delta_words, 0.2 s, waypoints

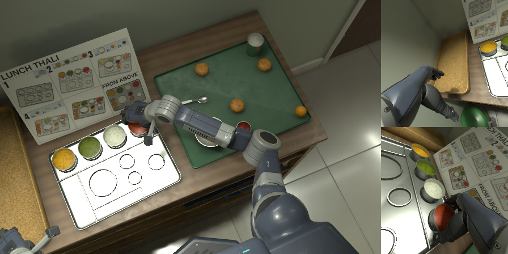R -177 1333 488, 0 100 0, -94 0 35, 80, tips 14 0 125, 21 95 126, 4 95 125, -13 93 122, -28 93 108. L -446 1169 82, 0 100 0, 80 0 -60, 96, tips 15 12 123, 21 -106 124, 4 -106 125, -13 -107 122, -28 -104 102. Base. Camera 1369, 0 94 34, 100 0 0

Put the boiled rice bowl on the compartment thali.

R right 0 open 5t500497500i500502500m500502500r500504500l500505498 L right 0 B500500500
